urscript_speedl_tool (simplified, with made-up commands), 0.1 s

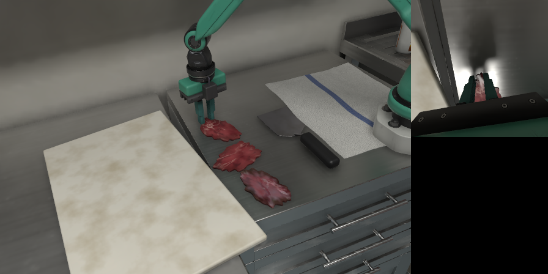R -42 495 748, 0 100 0, 86 0 51, 19. Camera 507, -5 60 80, 100 9 0

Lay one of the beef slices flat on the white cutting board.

speedl(in_tool([0.000, 0.000, 0.000, 0.00, 0.00, 0.00]), a=5)
rq_move(232)
